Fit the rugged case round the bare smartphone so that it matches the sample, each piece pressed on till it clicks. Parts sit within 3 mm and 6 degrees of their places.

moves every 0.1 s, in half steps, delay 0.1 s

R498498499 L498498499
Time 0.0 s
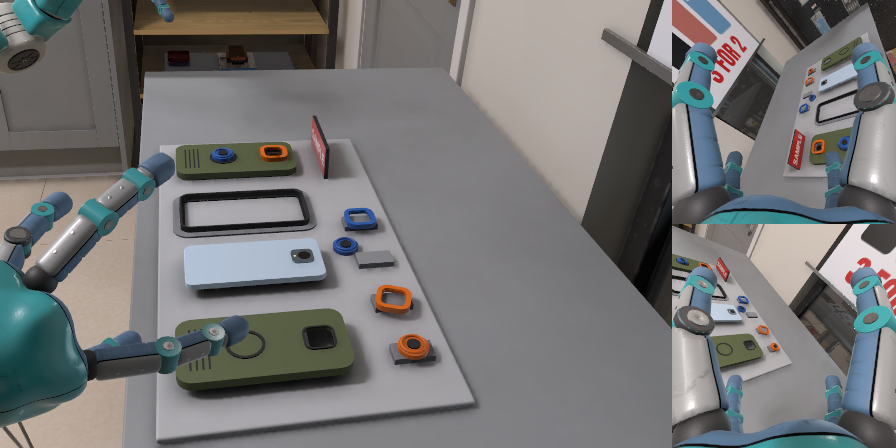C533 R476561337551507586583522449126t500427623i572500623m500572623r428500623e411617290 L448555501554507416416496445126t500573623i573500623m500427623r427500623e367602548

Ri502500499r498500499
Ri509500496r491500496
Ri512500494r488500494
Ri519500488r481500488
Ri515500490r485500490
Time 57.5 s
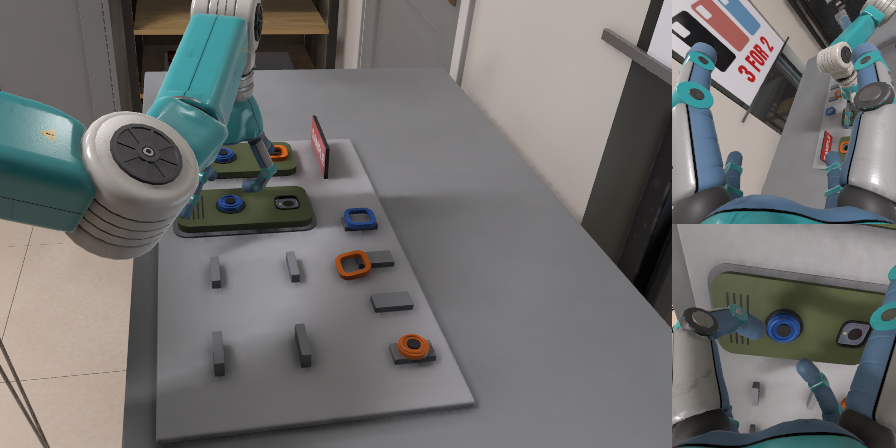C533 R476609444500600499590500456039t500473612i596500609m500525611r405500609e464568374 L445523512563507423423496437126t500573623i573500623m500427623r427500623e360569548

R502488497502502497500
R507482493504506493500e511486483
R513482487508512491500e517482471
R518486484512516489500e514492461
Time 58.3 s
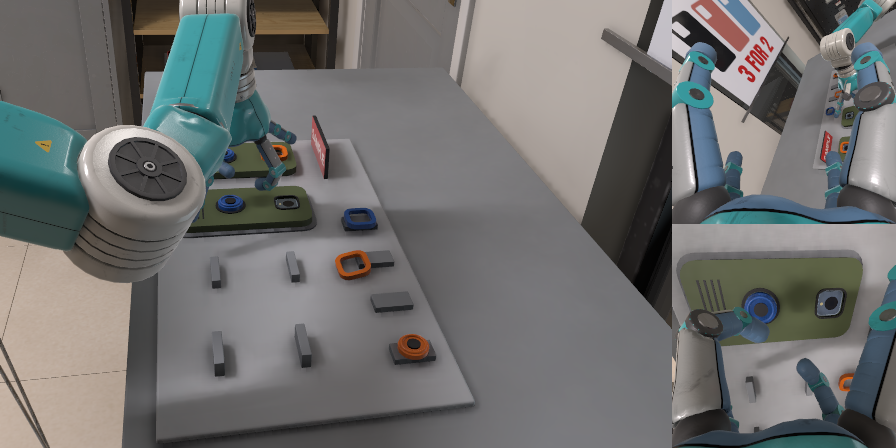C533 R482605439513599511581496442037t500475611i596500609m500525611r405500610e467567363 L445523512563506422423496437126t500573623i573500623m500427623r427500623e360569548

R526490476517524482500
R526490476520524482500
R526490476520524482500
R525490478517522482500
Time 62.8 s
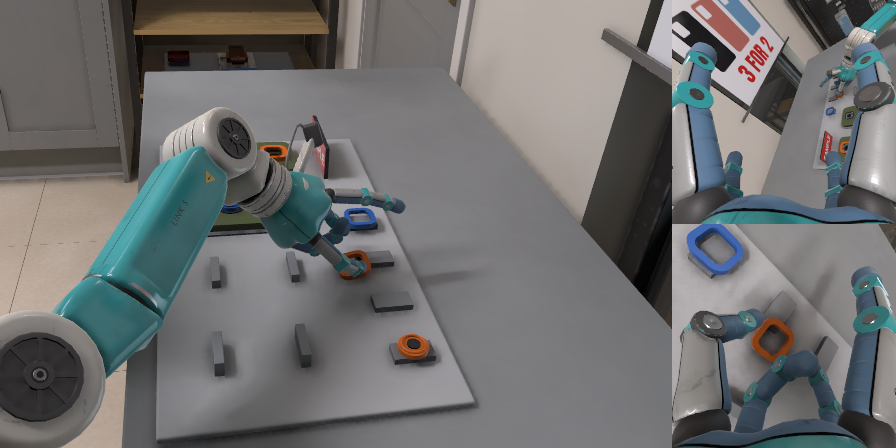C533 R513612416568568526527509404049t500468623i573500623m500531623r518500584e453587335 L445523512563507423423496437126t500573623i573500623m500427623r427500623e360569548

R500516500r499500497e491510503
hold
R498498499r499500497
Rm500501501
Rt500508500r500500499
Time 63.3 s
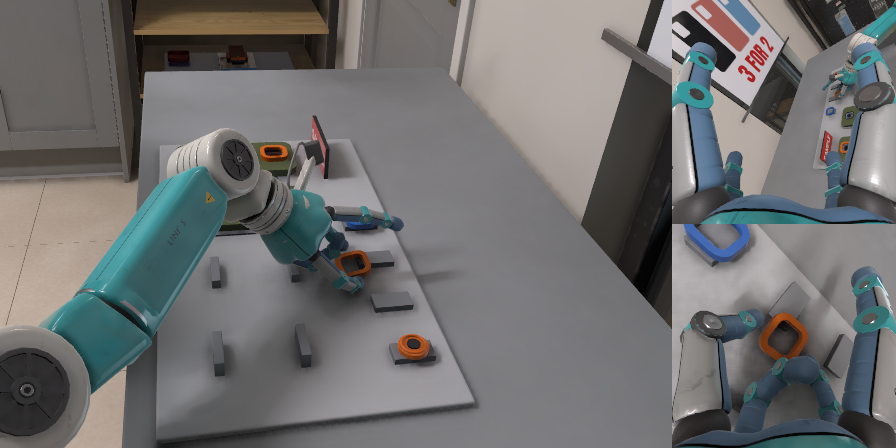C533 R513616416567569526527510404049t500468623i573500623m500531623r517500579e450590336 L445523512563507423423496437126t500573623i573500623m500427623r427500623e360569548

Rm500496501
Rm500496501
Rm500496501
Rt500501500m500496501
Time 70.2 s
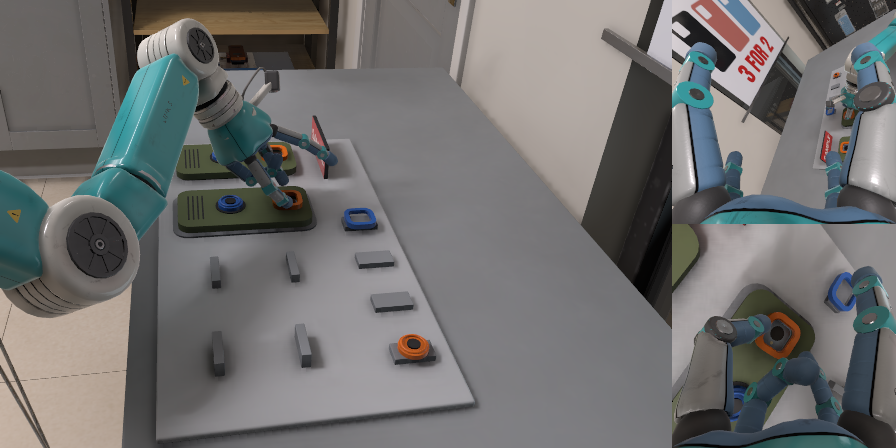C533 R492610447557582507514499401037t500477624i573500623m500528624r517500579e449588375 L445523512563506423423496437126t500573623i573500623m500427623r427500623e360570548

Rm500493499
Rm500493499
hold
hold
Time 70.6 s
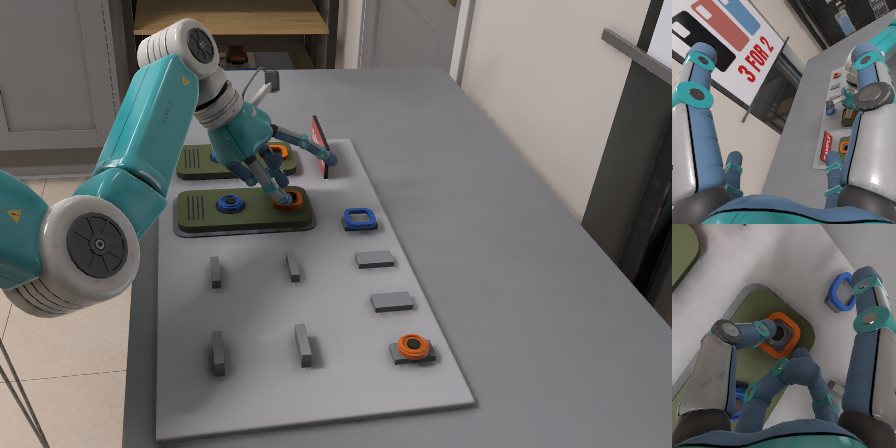C533 R492610447557582507514499401025t500482623i573500623m500520624r517500579e449588375 L445523512563506423423496437126t500573623i573500623m500427623r427500623e360570548

hold
R498502499
R498508499
R498512499
R497512501
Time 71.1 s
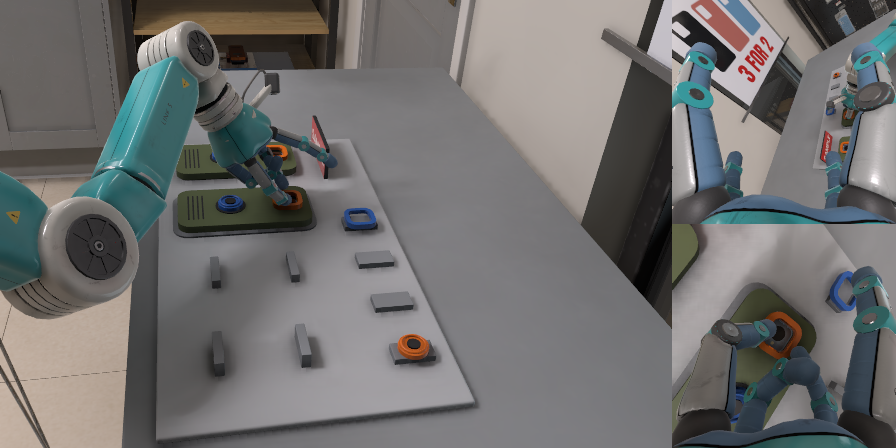C533 R492611447557582507514499401023t500482623i573500623m500518623r517500579e449588375 L445523512563506423423496437126t500573623i573500623m500427623r427500623e360570548

R497518501
R498524499m500501500
R498530499501500503500t500499501
R498534499t500498502m500499500
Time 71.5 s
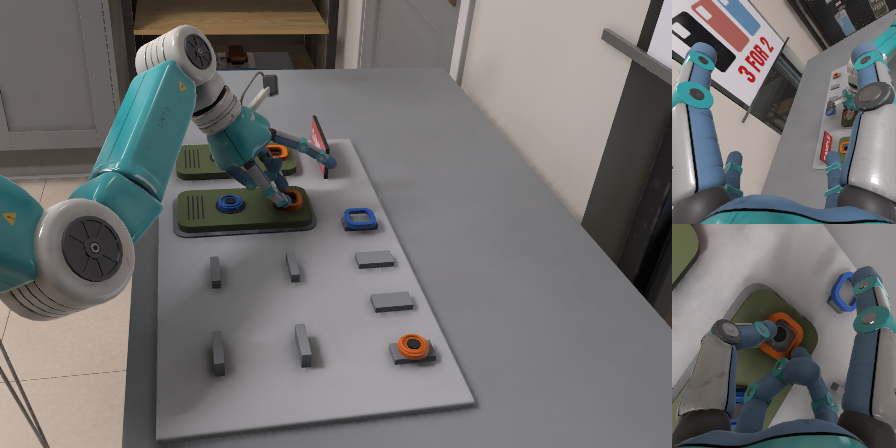C533 R492612447558581508514499401023t500483622i573500623m500519623r517500579e448589375 L445523511563506423423496437126t500573623i573500623m500427623r427500623e360570548

Rt500496503m500498501
R499530497t500495504m500496502e486512500
R499518497e482514505
R499502497
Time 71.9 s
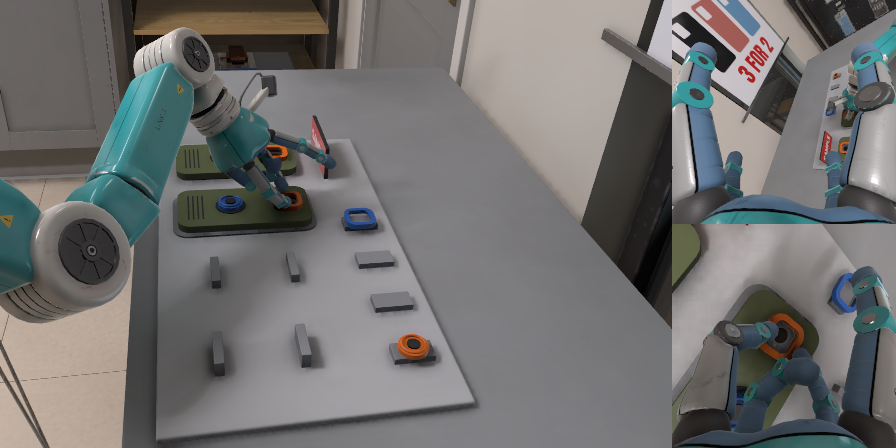C533 R492612447559581509514500401023t500484623i573500623m500520623r517500579e447589375 L444523511563506423423496437126t500573623i573500623m500427623r427500623e360570548

R501490498
R500482500t500499497m500500498
R499482502t500500496
R498488499t500502497m500502499
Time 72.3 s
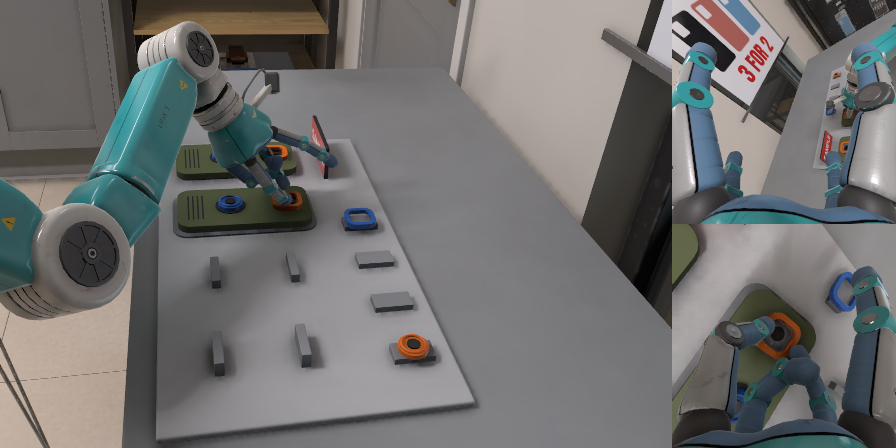C533 R492610447557582508514500401023t500480625i573500623m500517624r517500579e447590376 L445523512563506422423496437126t500573623i573500623m500427623r427500623e360570548

Rt500501500
hold
R498496499t500500501
R498478499
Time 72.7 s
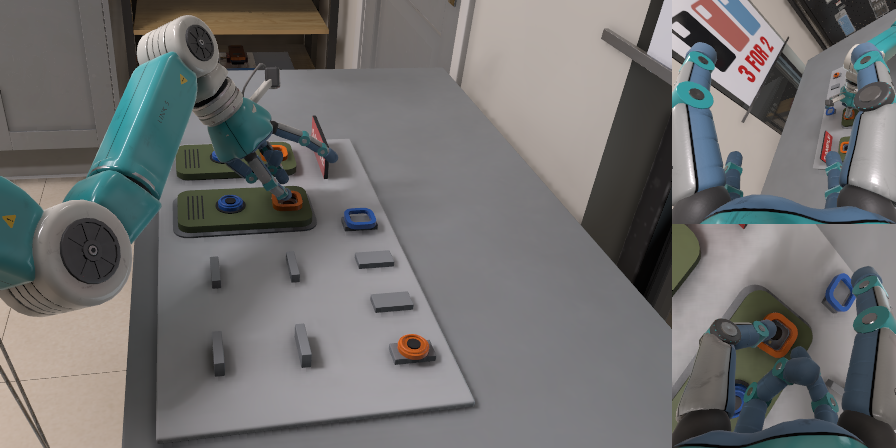C533 R492609447557582508514500401023t500482623i573500623m500518623r517500579e447589376 L445523512563507423423496437126t500573623i573500623m500427623r427500623e360569548

R500458493500496500500
R507442476500486500500
R515436457498478499500
R518438449498474499500e533486448
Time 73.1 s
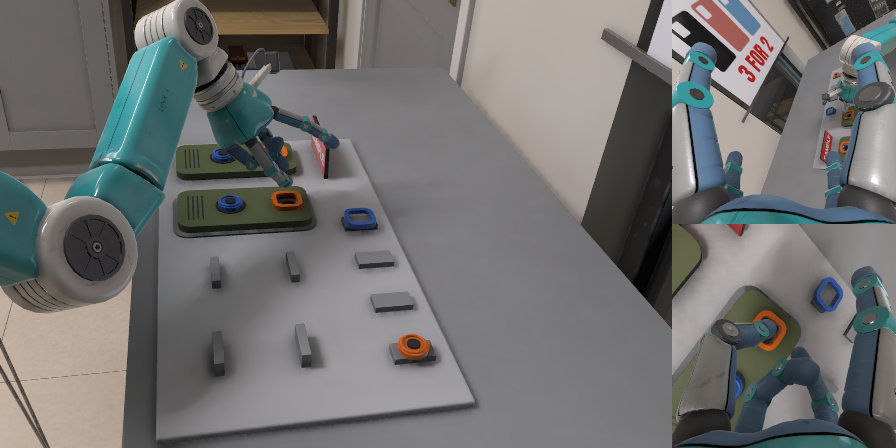C533 R493602445556582510518500402023t500482623i573500623m500518623r517500579e449588375 L445523512563506423423496437126t500573623i573500623m500427623r427500623e360569548

R517446454500474500500
R513458463500480500500
R507472476500486500500
R503486488
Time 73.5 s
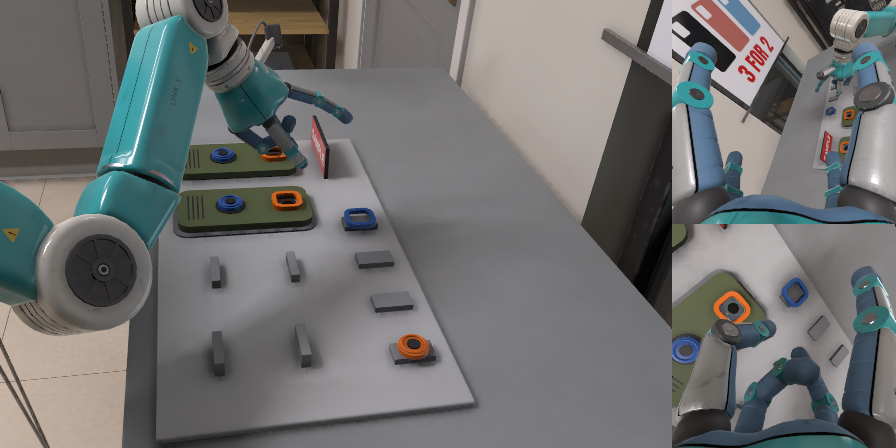C533 R496591435554582520535499406023t500482623i573500623m500518623r517500579e455585365 L445523512563506423423496437126t500573623i573500623m500427623r427500623e360569548

R501494496500498500500
hold
hold
hold
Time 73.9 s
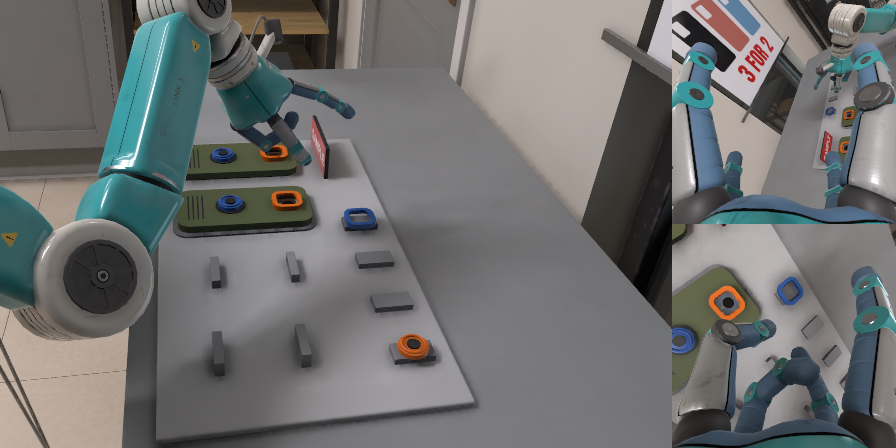C533 R497589434553582521538499408023t500482623i573500623m500518623r517500579e456585363 L445523512563506423423496437126t500573623i573500623m500427623r427500623e360569548

hold
hold
hold
hold
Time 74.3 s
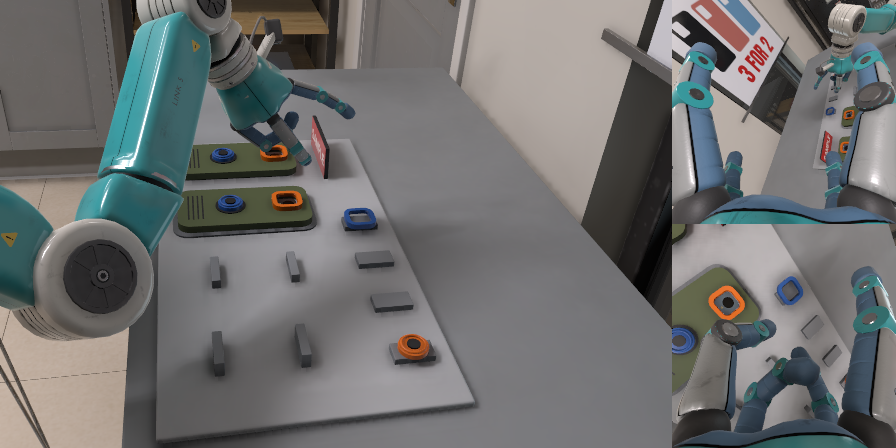C533 R497589434553582521538499408023t500482623i573500623m500518623r517500579e456585363 L445523512563506423423496437126t500573623i573500623m500427623r427500623e360569548

hold
hold
hold
hold
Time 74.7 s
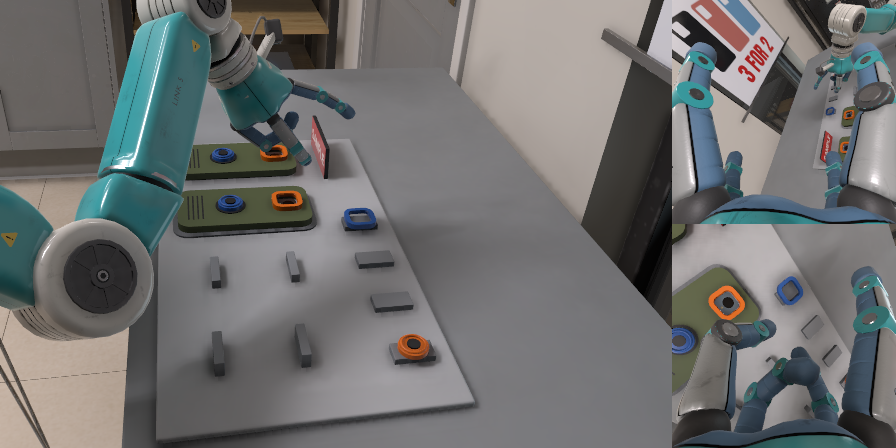C533 R497589434553582521538499408023t500482623i573500623m500518623r517500579e456585363 L445523512563506423423496437126t500573623i573500623m500427623r427500623e360569548

done
